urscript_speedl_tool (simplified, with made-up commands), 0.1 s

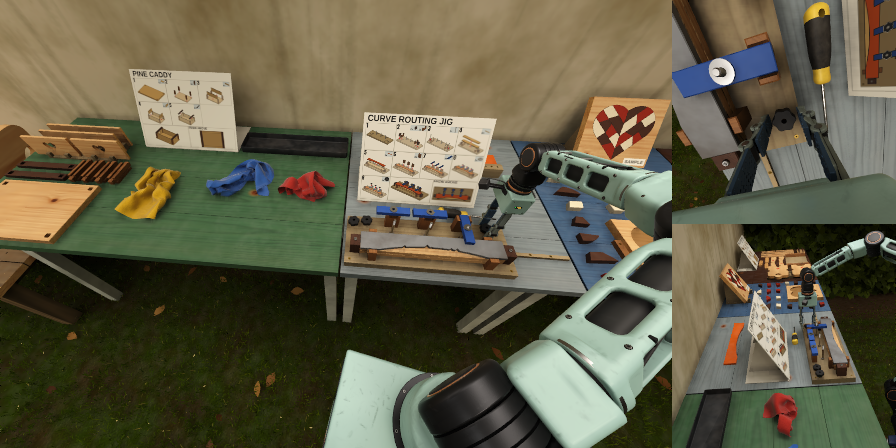R 487 680 506, 0 100 1, 9 -1 100, 46. Base. Camera 1528, 0 79 61, 100 0 0

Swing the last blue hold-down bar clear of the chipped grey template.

speedl(in_tool([0.009, 0.000, -0.120, 0.00, 0.00, 0.00]), a=5)
rq_move(170)
set_base([0.000, 0.000, 0.00])
